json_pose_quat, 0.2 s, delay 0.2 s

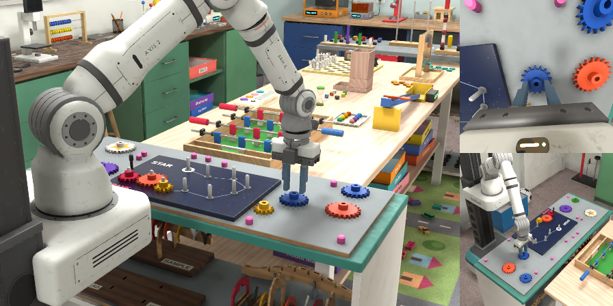R 581 -238 52, 0 0 -100, 0 -100 0, 32. Base. Camera -703 -770 637, 82 46 -34, 49 -87 0
{"arm": {"position": [0.581, -0.238, 0.052], "rotation": [0.000, 1.000, -0.001, 0.002], "gripper": 0.032}, "base": [0.000, 0.000, 0.000]}

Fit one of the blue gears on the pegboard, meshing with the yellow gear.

{"arm": {"position": [0.581, -0.238, 0.037]}}
